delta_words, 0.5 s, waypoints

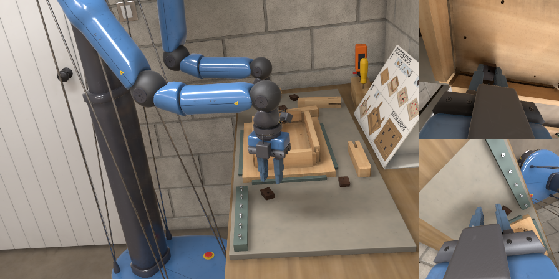R 80 608 969, 0 100 0, -88 0 48, 30. L 111 681 1407, 0 100 0, -8 0 -100, 27. Base. Camera 753, -6 44 89, 99 13 0

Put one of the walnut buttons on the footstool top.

R right 0 L left 6 down 13 away 1 tipaway 0 close 27 B500500500
